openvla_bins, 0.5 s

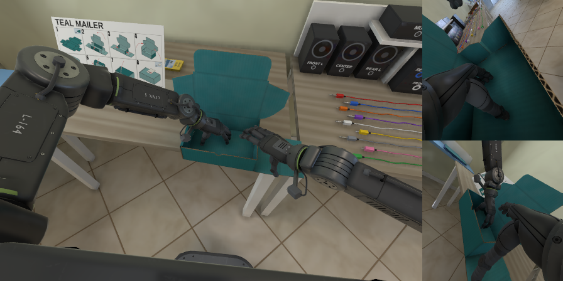R 131 43 564, -25 31 92, -63 -77 9, 81, tips 12 -31 89, 18 110 89, 3 111 91, -11 111 88, -26 105 71. L 13 6 706, 2 57 82, -100 9 -4, 77, tips 13 6 105, 17 -84 105, 3 -84 105, -11 -84 102, -23 -84 88. Base. Head 5 55. Camera 1398, 0 -57 -82

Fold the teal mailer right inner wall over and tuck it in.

145 149 124 170 117 182 255 128 128 128 128 128 128 128 128 128 128 128 128 128 128 128 128 128 128 128 128 128 233 128 128 128 128 128 128 128 128 128 128 128 128 128 128 128 128 128 128 128 128
